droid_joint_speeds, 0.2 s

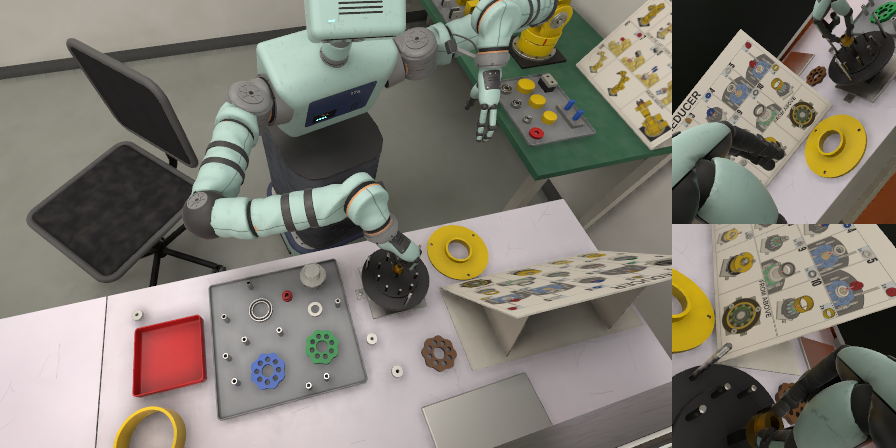R joints 101 60 -59 106 96 -84 62, 610 -83 132, 3 -2 -100, 84 54 2, 5, tips 13 28 104, 13 53 105, 6 37 53. L joints 106 102 -39 139 133 -96 81, 419 210 241, 0 0 -100, -94 33 0, 81, tips 13 10 103, 18 -89 104, 3 -90 105. Torso joints 82. Base. Camera 827 -345 832, -45 23 -86, 45 90 1

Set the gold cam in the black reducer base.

[-0.06, 0.00, -0.02, 0.08, -0.16, 0.03, 0.05, 1.00, 0.000, 0.000, 0.000, 0.000, 0.000, 0.000, 0.000, 0.000, 0.000, 0.00, 0.00, 0.00, 0.00, 0.00, 0.00, 0.00, 0.00, 0.000, 0.000, 0.000, 0.000, 0.000, 0.000, 0.000, 0.000, 0.000, 0.000, 0.000, 0.000, 0.00]
